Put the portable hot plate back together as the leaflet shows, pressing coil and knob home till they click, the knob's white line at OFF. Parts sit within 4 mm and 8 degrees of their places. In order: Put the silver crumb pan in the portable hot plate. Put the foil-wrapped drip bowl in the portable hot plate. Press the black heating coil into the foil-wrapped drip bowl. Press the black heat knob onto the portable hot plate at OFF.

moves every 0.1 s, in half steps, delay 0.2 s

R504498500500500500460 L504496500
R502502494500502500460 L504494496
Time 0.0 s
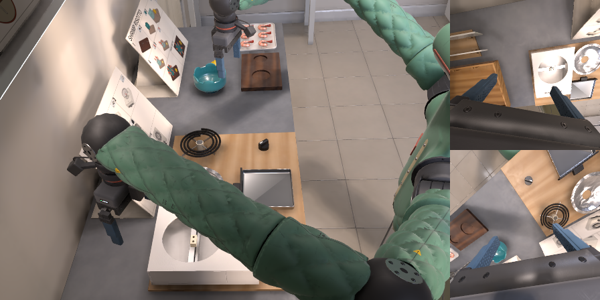C543 R485692557500600500460500408110e584655633 L436678399500600500540500592110e540639328

R503508484500502500460 L503492490
R502520466500514500466 L504500472
R501532450500532500500 L505514452
R502538440500548500500 L506528432
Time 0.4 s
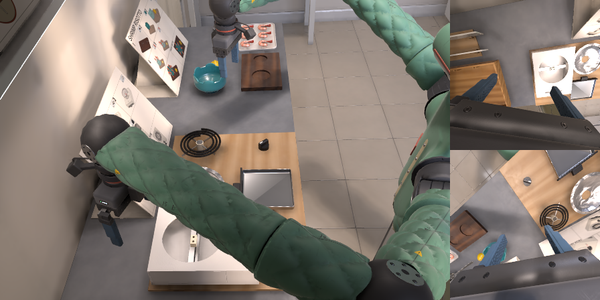C543 R485693555500600500459500409070e583656633 L436678397500600500540500592110e541640327

R502534444500556502500e472490472 L505538422
R503532450500560502500e474488472 L505542418
R503530454500562500500e472488470 L507542422
R503532456498562500500e472488470 L508534434
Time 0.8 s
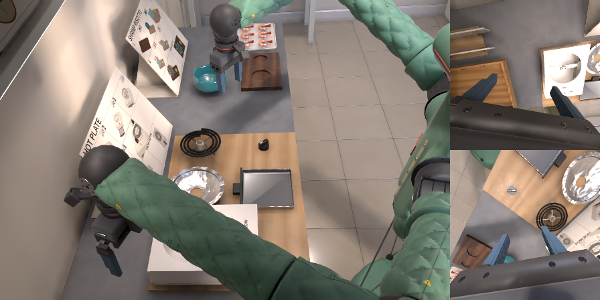C543 R484702543500600501429500429066e579654629 L436685383500600501540499592110e544648319

R503530454498560502500 L505524452
R503530454500562502500 L504512472
R501530454500562500500 L505504486
R501532454498562500500e469486460
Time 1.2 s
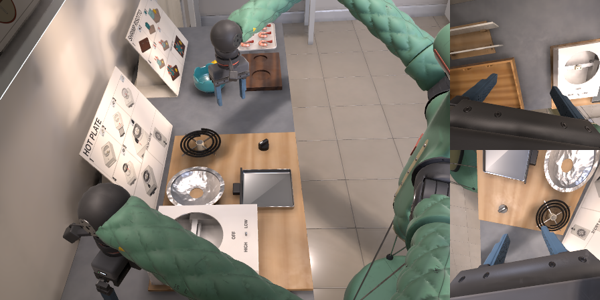C543 R485708533500600500406500466066e576650623 L437692370500600501540499592110e547660311

R501530452498562500500
R503530452500562500500
R503530454500562500500
R503530454500560502500
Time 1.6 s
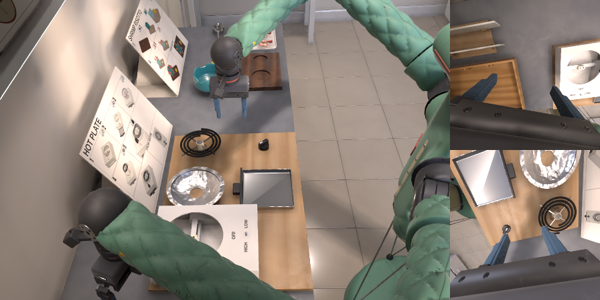C543 R484716523501600500401501512066e571646616 L437693369500600500540500592110e547662310

R503532454500562502500e469482450
R503532454500562500500e469482448
R503530454500562500500e469484448
R501530454500560502500e469488448
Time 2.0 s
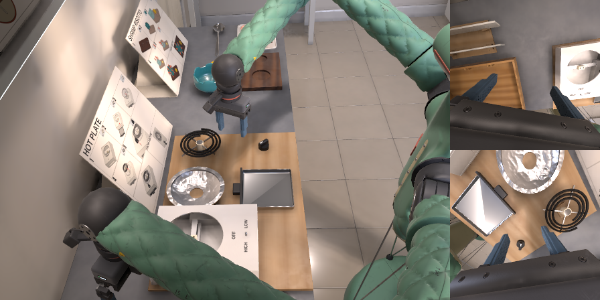C543 R484723513500600500416500554066e567642608 L437693369500600500540500592110e547662310

R501532454500562502500e468488444
R503532454498562500500e470488444
R503532456498562500500
R503534454500560500500
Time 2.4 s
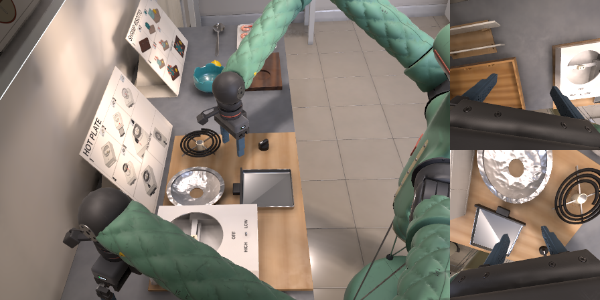C543 R484730503500600500448500585066e563637598 L437693369500600500540500592110e547662311

R503536450500560500500
R501540450500554502500
R501544450500540502500
R502542462500522500500
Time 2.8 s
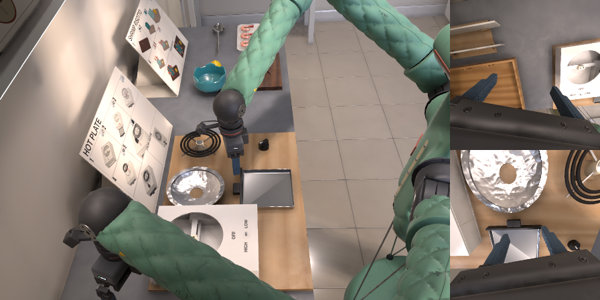C543 R484738493500600500488500599066e558633586 L437693369500600500540500592110e547661311

R503536480500510500500
R502524496
R504512500
hold
